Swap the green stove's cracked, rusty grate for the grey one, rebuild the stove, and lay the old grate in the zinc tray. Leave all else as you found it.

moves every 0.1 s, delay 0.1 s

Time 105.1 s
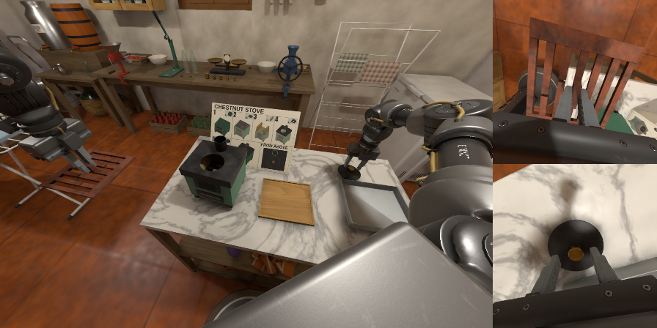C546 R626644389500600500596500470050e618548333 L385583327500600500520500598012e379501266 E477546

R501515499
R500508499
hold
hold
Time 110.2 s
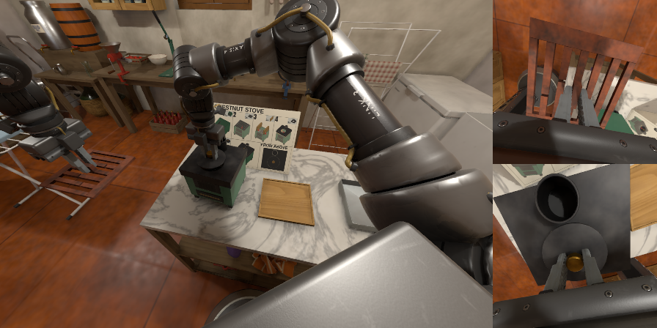C546 R466597356500600500596500470025e523510340 L385583327500600500520500598012e380501266 E477546

hold
hold
R502498499
hold
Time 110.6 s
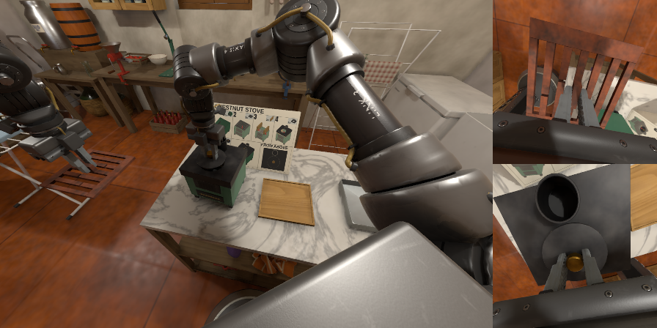C546 R466597356500600500596500470025e524510339 L385583327500600500520500598012e380501266 E477546

hold
R501498499
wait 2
R501503499
R501508498
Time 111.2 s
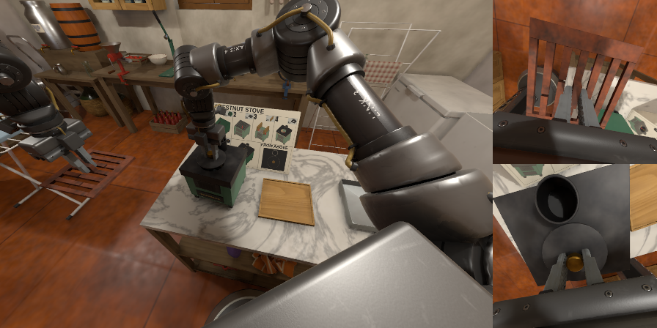C546 R466598357500600500596500470025e524510340 L385583327500600500520500598012e380501266 E477546

R501511498
R501509499
R501505500
hold
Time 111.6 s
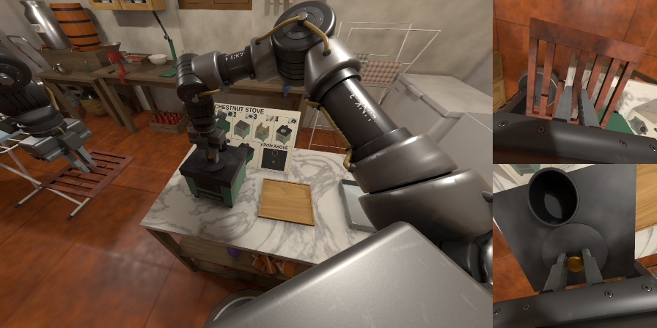C546 R466602356500600500596500470025e523513341 L385583327500600500520500598012e380501266 E477546

hold
hold
hold
R500500499500500500525
hold
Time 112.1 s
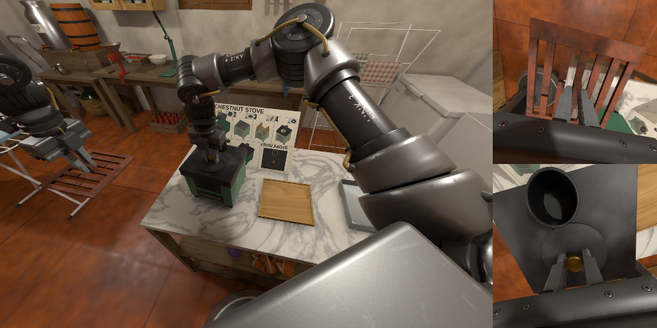C546 R466602357500600500596500470025e523513341 L385583327500600500520500598012e380501266 E477546

hold
R501500499
R501500499
hold
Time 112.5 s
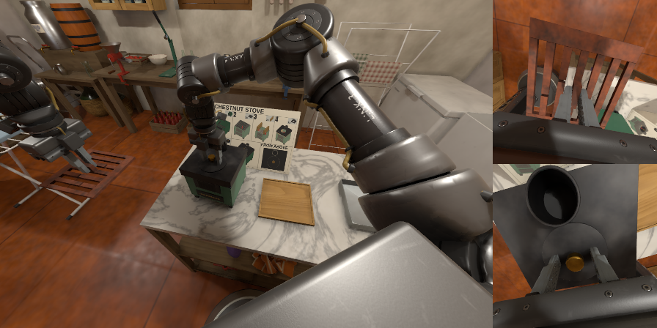C546 R466603357500600500596500470050e523513341 L385583327500600500520500598012e380501266 E477546

R501495499
R501487499
R501477499
R501467499
R501465499
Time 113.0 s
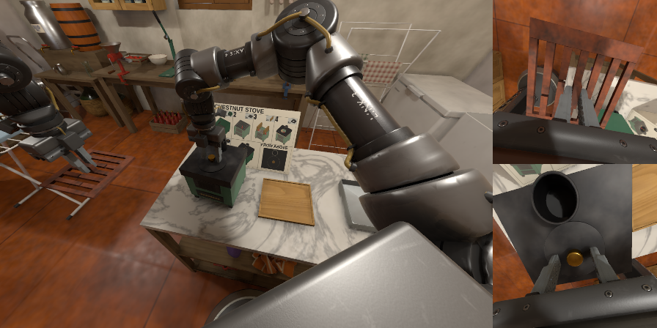C546 R466596356500600500596500470050e524508339 L385583327500600500520500598012e380501266 E477546

R501471499
R501482499
R500492500
hold
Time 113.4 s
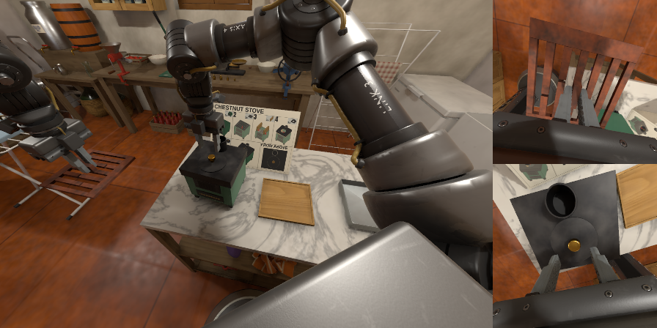C546 R466586356500600500596500470050e524504337 L385583327500600500520500598012e380501266 E477546

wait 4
R501499499
hold
hold
B500500498
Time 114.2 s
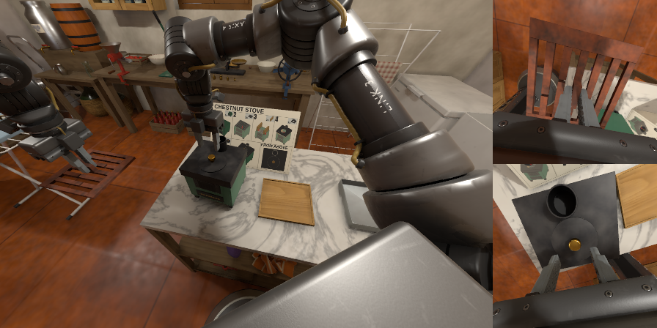C546 R466586356500600500596500470050e524503337 L385583327500600500520500598012e380501266 E477546

B500500493
B500500486
B500500478
L503497501 B500500470
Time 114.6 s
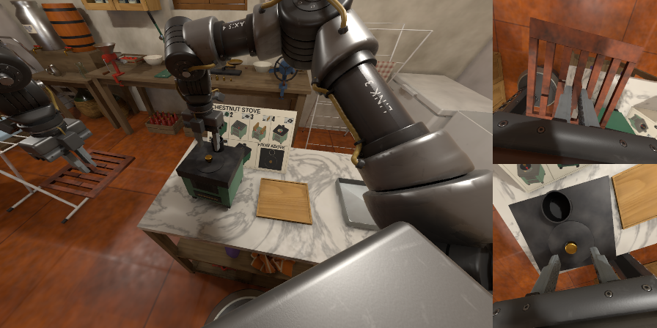C546 R466586357500600500596500470050e524503337 L385583327500600500520500598012e380501265 E478546

B500500463
B500500456
R502499499 B500500450
L502496500 B500500445
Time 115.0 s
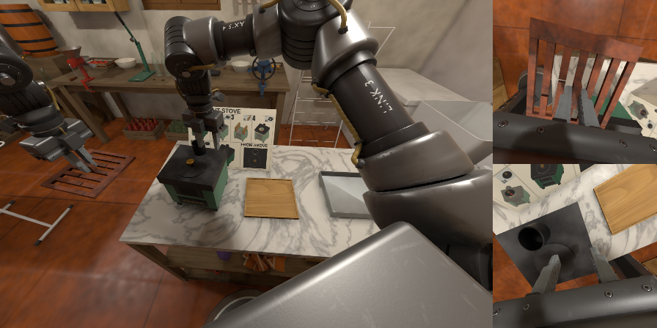C546 R466586356500600500596500470050e524503337 L385583328500600500520500598012e380501266 E477546

R502499499 B500500440
R502500499 B500500434
B500500430
B500500426
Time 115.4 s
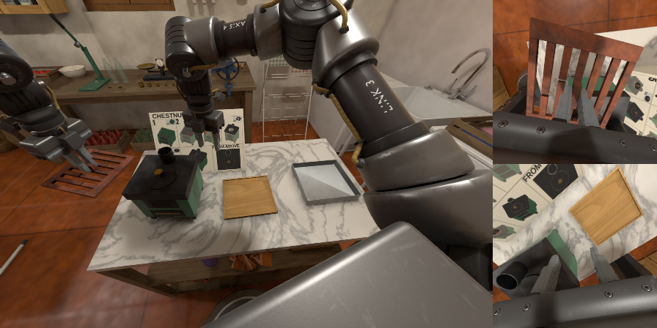C546 R466586356500600500596500470050e521503337 L385583328500600500520500598012e379501263 E477546

R502499499 B500500422
L502496499 B500500421
B500500419
B500500418
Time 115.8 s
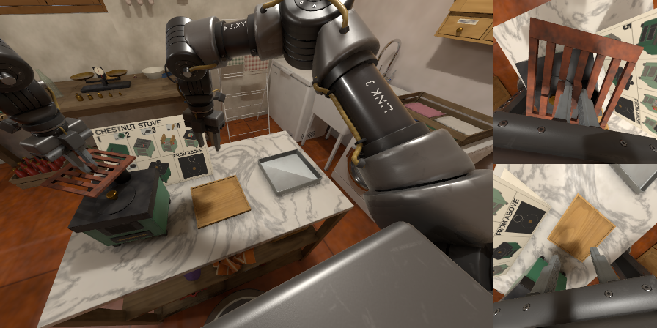C546 R466586356500600500596500470050e521503337 L385583328500600500521500598012e379501263 E477546

R501499499 B500500417
L502497499 B500500419
B500500418
B500500420
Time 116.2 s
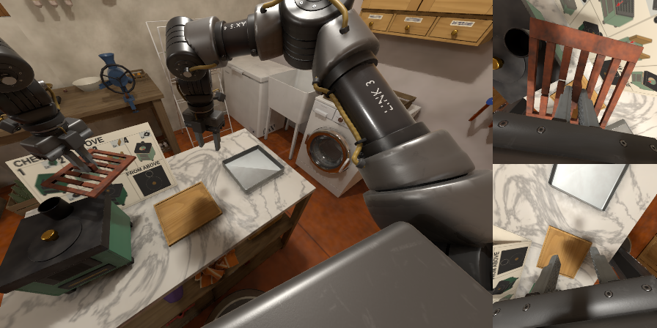C546 R466586357500600500596500470050e525503337 L386583328500600500520500598012e380501266 E477546

B500500424
B500500425
B500500429
B500500435
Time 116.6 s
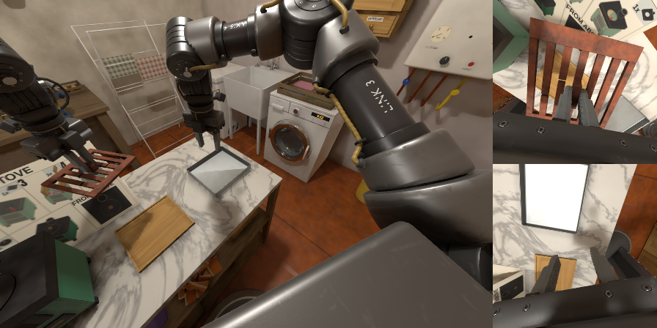C546 R466586356500600500596500470050e522503337 L386583328500600500521500598012e379501263 E477546

L500496498 B500500439
B500500444
R500499498 B500500451
L500497498 B500500457
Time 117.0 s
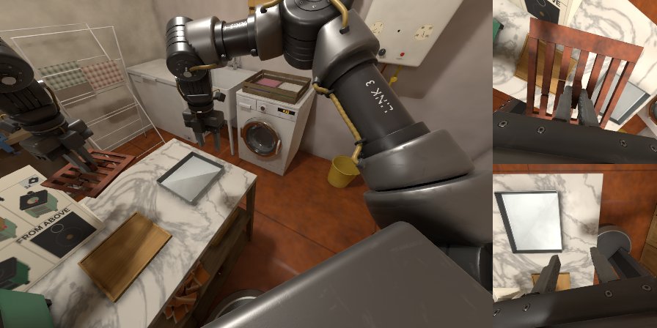C546 R466586356500600500596500470050e524503337 L385582328500600500521500598012e380501266 E477546

B500500463
R499499499 B500500470
B500500477
L500497498 B500500485
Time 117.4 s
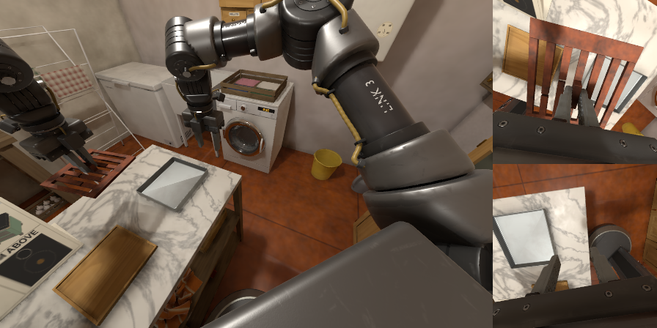C546 R466586356500600500596500471050e523503337 L385583328500600500521500598012e379501265 E477546

L499497498 B500500492
hold
hold
R500499499
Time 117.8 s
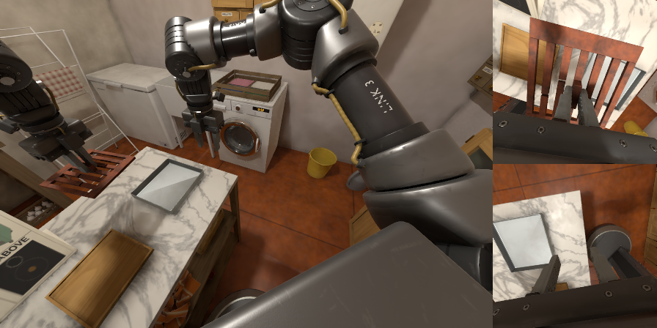C546 R466586356500600500596500470050e524503337 L385583328500600500520500598012e380501266 E477546

L501497499
hold
hold
R501498499500500500530 L501498500
R505494496e505492497 L504504504500501500500
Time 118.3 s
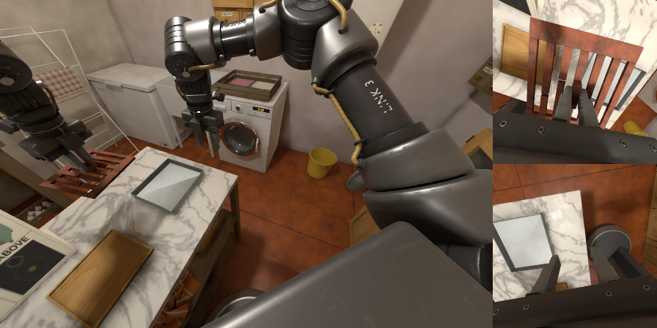C546 R466586356500600500596500470051e524503337 L385583328500600500520500598012e380501266 E477546

R510489493e511484495 L509512510
R518481489e520479494 L515523518500502500500
R524474485 L520531524500504500500
R527471483 L522536527500504501500
